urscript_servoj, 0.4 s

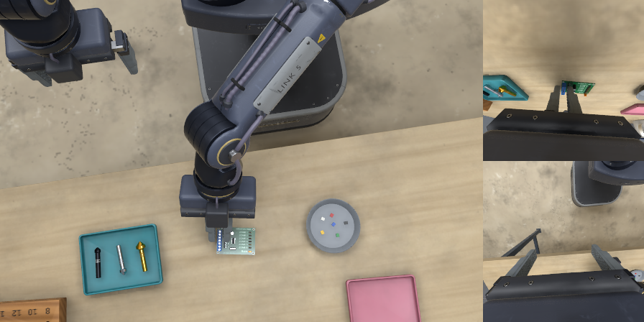R joints 11 -6 0 98 -20 84 -9, 333 -362 184, 0 0 -100, 0 100 0, 110. L joints -48 68 -6 59 -40 45 57, 578 -220 23, 55 -10 -83, 17 98 0, 13. Torso joints 421. Camera 592 -191 777, -17 3 -99, 15 99 1
servoj([0.1864, -0.1040, 0.0012, 1.7146, -0.3450, 1.4706, -0.1608]) # right
rq_move(0) # right
servoj([-0.8430, 1.1803, -0.0963, 1.0216, -0.6896, 0.7934, 0.9960]) # left
rq_move(224) # left
set_torso([0.421])

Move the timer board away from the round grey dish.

servoj([-0.8458, 1.1850, -0.0980, 1.0139, -0.6876, 0.8007, 1.0008]) # left
rq_move(255) # left
